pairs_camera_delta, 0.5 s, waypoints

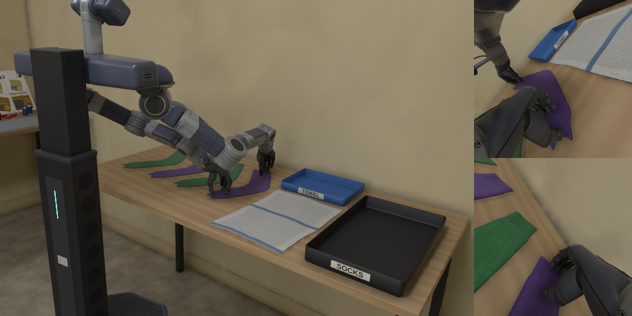R 110 57 1877, -3 94 34, 13 -33 93, 37, tips 15 21 124, 21 73 125, 4 73 125, -12 74 122, -27 76 109. L -67 133 1632, 1 94 34, -88 17 -44, 38, tips 14 -21 124, 21 -73 125, 4 -74 125, -12 -74 122, -28 -76 109. Base. Camera 661, 3 -95 -32

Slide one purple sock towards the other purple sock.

R: position x=+0 y=+3 z=+1 rotation rx=-0.1 ry=-0.1 rz=+0.1 grip=-7 thumb thumb_x=+0 thumb_y=+4 thumb_z=+0 index index_x=+0 index_y=-4 index_z=+0 middle middle_x=+0 middle_y=-4 middle_z=+0 ring ring_x=+0 ring_y=-5 ring_z=+0 little little_x=+0 little_y=-5 little_z=+0 | L: position x=+0 y=+5 z=+3 rotation rx=+0.1 ry=-0.1 rz=+0.1 grip=-7 thumb thumb_x=+1 thumb_y=-4 thumb_z=+0 index index_x=+0 index_y=+5 index_z=+0 middle middle_x=+0 middle_y=+4 middle_z=+0 ring ring_x=+0 ring_y=+5 ring_z=+0 little little_x=+0 little_y=+5 little_z=+0 | base forward=+0 left=+0 turn_left=+0.0
